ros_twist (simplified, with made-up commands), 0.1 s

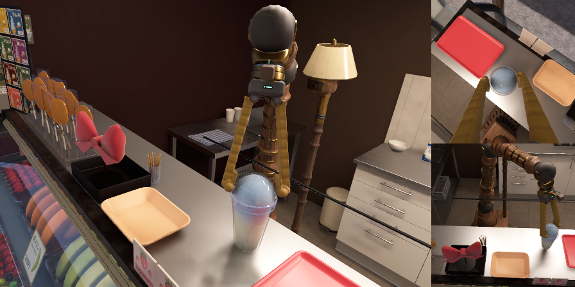R 696 445 155, 22 21 -95, 70 -71 1, 89. Camera 1145 776 466, -65 -66 -38, -74 67 8

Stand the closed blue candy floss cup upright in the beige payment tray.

twist: {linear: {x: 0.000, y: -0.002, z: 0.063}, angular: {x: 0.00, y: 0.00, z: 0.00}}
gripper: {position: 0.080}
